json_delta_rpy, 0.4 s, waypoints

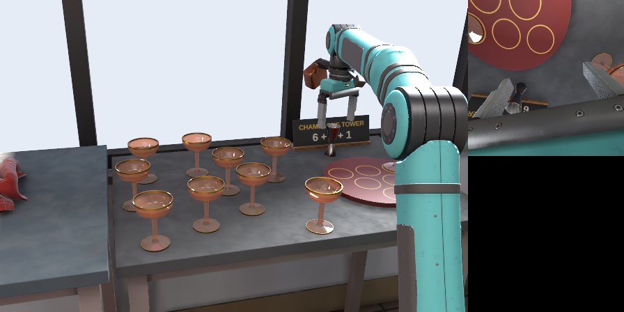R 730 -464 172, 0 0 -100, 0 100 0, 110. Camera -122 536 600, 74 -55 -39, -59 -80 1

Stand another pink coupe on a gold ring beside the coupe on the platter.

{"arm": {"position": {"x": 81.7, "y": 153.4, "z": -34.6}, "rotation": {"roll": 0.1, "pitch": -0.3, "yaw": 0.0}}}
